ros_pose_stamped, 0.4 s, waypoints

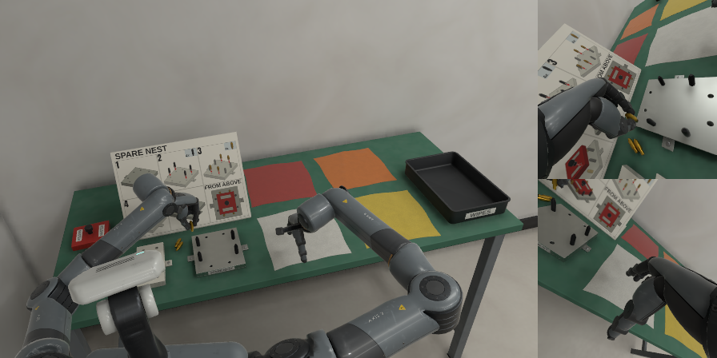R 571 -266 921, 0 0 -100, 99 17 0, 96, tips 17 -13 122, 29 106 123, 6 107 125, -18 107 121. L 689 63 921, -1 1 -100, -84 54 1, 0, tips 16 -34 123, 24 -56 125, 6 -45 63, -13 -42 57. Base. Camera -315 -205 1778, 82 1 -58, -3 -100 -6
right_pose: {position: {x: 0.5710, y: -0.2655, z: 0.9208}, orientation: {x: 0.645, y: 0.764, z: -0.002, w: 0.001}}
right_gripper: {position: 0.0960}
right_thumb: {thumb_x: 0.0168, thumb_y: -0.0127, thumb_z: 0.1219}
right_index: {index_x: 0.0291, index_y: 0.1060, index_z: 0.1235}
right_middle: {middle_x: 0.0056, middle_y: 0.1070, middle_z: 0.1246}
right_ring: {ring_x: -0.0180, ring_y: 0.1068, ring_z: 0.1211}
left_pose: {position: {x: 0.6887, y: 0.0630, z: 0.9211}, orientation: {x: 0.480, y: -0.877, z: -0.005, w: 0.002}}
left_gripper: {position: 0.0000}
left_thumb: {thumb_x: 0.0162, thumb_y: -0.0344, thumb_z: 0.1233}
left_index: {index_x: 0.0243, index_y: -0.0560, index_z: 0.1251}
left_middle: {middle_x: 0.0056, middle_y: -0.0449, middle_z: 0.0631}
left_ring: {ring_x: -0.0135, ring_y: -0.0422, ring_z: 0.0567}
base: {forward: 0.0000, left: 0.0000, turn_left: 0.000}

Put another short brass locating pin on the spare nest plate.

right_pose: {position: {x: 0.5709, y: -0.2656, z: 0.9208}, orientation: {x: 0.645, y: 0.764, z: -0.002, w: 0.000}}
left_pose: {position: {x: 0.7216, y: -0.0221, z: 0.9164}, orientation: {x: 0.481, y: -0.877, z: -0.003, w: 0.000}}
left_thumb: {thumb_x: 0.0194, thumb_y: -0.0445, thumb_z: 0.1202}
left_index: {index_x: 0.0233, index_y: -0.0457, index_z: 0.1212}
left_middle: {middle_x: 0.0056, middle_y: -0.0450, middle_z: 0.0631}
left_ring: {ring_x: -0.0134, ring_y: -0.0423, ring_z: 0.0566}
